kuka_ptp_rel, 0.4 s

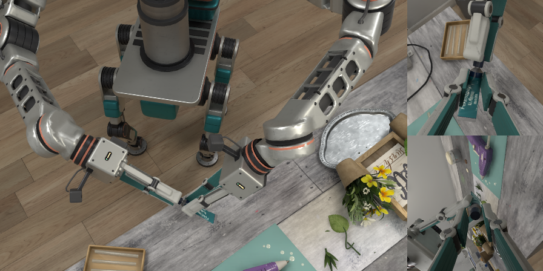R joints 81 -2 -55 52 -101 60 -147, 742 194 168, 16 90 -41, -20 -38 -90, 23. L joints -66 133 73 76 149 -63 -65, 744 243 159, 26 -62 -74, -94 0 -34, 20. Torso joints 187. Camera 1121 341 1042, -52 -10 -85, -18 98 -1

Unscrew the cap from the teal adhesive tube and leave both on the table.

R: PTP_REL {A1 -1.00, A2 -0.89, A3 2.78, A4 -0.07, A5 -3.63, A6 1.81, A7 47.24}
L: PTP_REL {A1 -0.07, A2 0.03, A3 -0.01, A4 -0.05, A5 0.01, A6 0.01, A7 -0.04}
L: GRIP(14.7)
